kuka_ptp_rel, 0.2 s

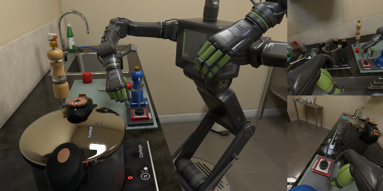R joints 96 19 -101 84 119 -46 -4, 461 80 86, -32 13 -94, 43 90 -2, 32, tips 15 14 125, 15 79 126, 7 43 74, -10 40 66, -22 38 59. L joints 72 101 -33 115 115 -80 31, 335 371 298, 0 -38 -92, -100 0 0, 70, tips 15 -4 124, 21 -89 125, 4 -89 125, -13 -90 122, -27 -92 108. Torso joints 429. Base. Camera 747 791 487, -40 -80 -44, -89 45 0

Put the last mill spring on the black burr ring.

R: PTP_REL {A1 0.82, A2 4.29, A3 -1.86, A4 -1.09, A5 1.05, A6 1.40, A7 0.96}
L: PTP_REL {A1 0.03, A2 0.10, A3 -0.09, A4 -0.03, A5 0.08, A6 0.06, A7 -0.12}
L: GRIP(70.8)
